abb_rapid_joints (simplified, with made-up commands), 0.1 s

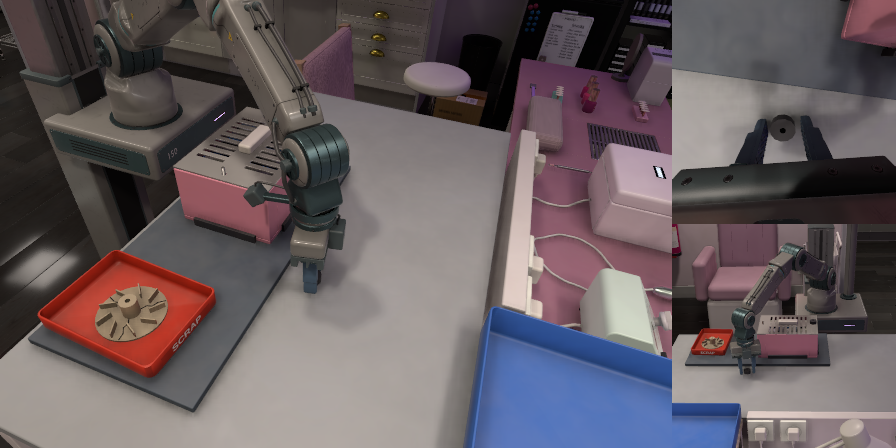R joints 24 54 -10 68 10 60 -48, 624 -314 874, 0 1 -100, -22 97 1, 38. Torso joints 499. Base. Camera 803 -760 1399, -24 72 -65, 94 35 5
MoveAbsJ [23.7,53.7,-10.2,67.7,9.8,59.7,-47.7], v10, fine, tool0;
g_MoveTo 37.6;
Set_torso [498.6];
Set_base [0.0,0.0,0.0];

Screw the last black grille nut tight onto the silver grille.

g_MoveTo 0.0;
Set_base [-0.1,0.0,0.0];
